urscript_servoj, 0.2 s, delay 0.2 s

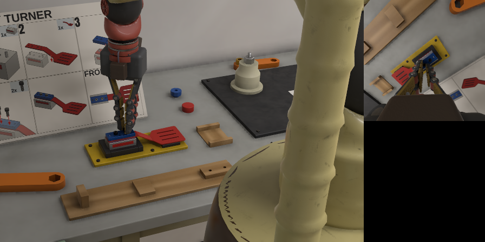R joints 14 43 32 70 0 35 -137, 662 -154 893, -1 0 -100, 83 55 -1, 8. Torso joints 376. Camera -262 595 1594, 61 -61 -51, -70 -72 3
servoj([0.2397, 0.7424, 0.5671, 1.2247, -0.0013, 0.6143, -2.3956])
rq_move(240)
set_torso([0.376])

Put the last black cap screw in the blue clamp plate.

servoj([0.2443, 0.7368, 0.5719, 1.2321, 0.0007, 0.6091, -1.7656])
rq_move(255)
